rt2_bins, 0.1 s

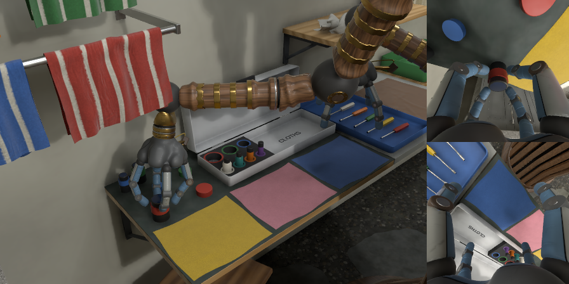R 402 -64 951, 0 0 -100, 0 100 0, 195, tips 0 -110 179, 109 0 179, 0 109 179, -109 0 179. L 539 545 838, -12 26 -96, -36 -91 -20, 61, tips 0 40 178, 40 0 179, 0 -40 178, -40 0 179. Base. Camera -261 929 1541, 70 -50 -52, -60 -80 -5

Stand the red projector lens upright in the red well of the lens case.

0 128 128 128 128 128 128 0 128 128 128 128 128 128 128 128 128 128 128 128 128 128 128 128 128 128 182 128 125 128 124 128 128 128 131 128 131 128 128 128 128 128
